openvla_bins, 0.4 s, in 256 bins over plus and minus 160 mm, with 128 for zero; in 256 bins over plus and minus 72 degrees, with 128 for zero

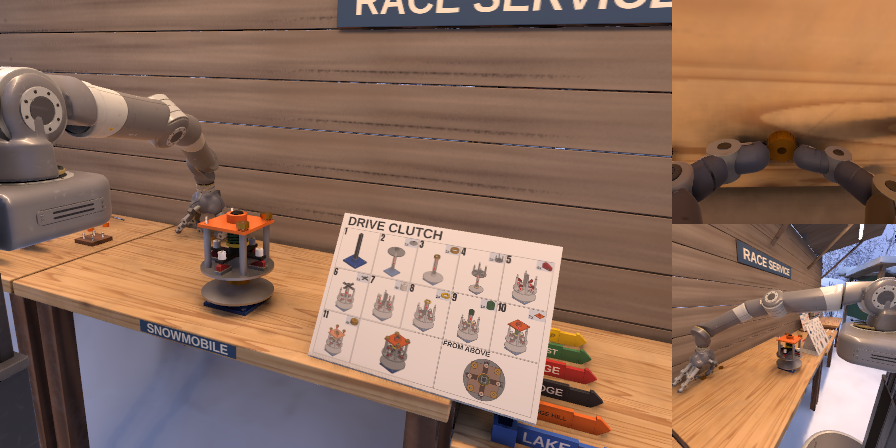R -439 42 1573, -2 88 47, -92 -20 33, 20, tips 0 -25 158, 30 121 161, 0 19 160, -30 121 161. Base. Camera 496, 5 -96 -27

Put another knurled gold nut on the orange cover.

125 123 120 128 128 128 8 128 129 128 128 121 134 128 127 128 128 120 134 128 128 128
